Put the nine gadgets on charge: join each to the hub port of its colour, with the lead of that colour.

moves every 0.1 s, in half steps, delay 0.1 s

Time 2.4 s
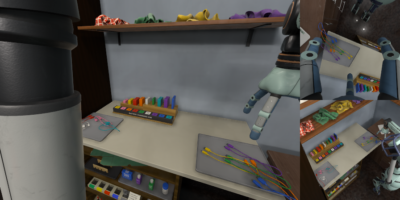C523 R577553326501600501411500546142t500418647i571541647m429541647e527495255

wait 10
R500494500
R500480500e500482500
R500464500e500464500
R502452504e500454500
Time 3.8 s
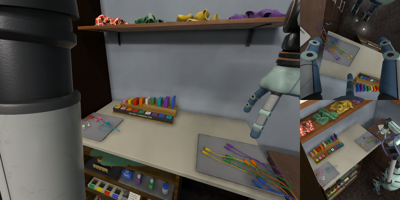C523 R577551326501600501411500546142t500418647i571541647m429541647e527493255

R502450504500500500500e500456500
R500452500e499456498
R500458500e499454498
R501460502500500500500e500454500
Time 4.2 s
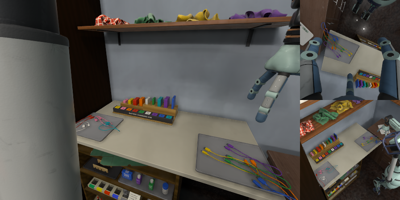C523 R577539326501600501411500546142t500418647i571541647m429541647e527483255

R501462502e499454498
R500476500e499454498
R499494498498500501500e500470500
R499502498
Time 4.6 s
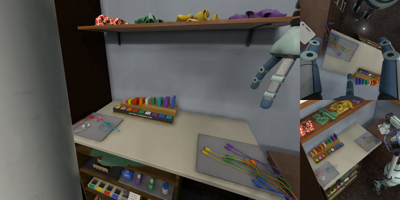C523 R577532326501600501411500546142t500418647i571541647m429541647e527473255

hold
hold
hold
hold
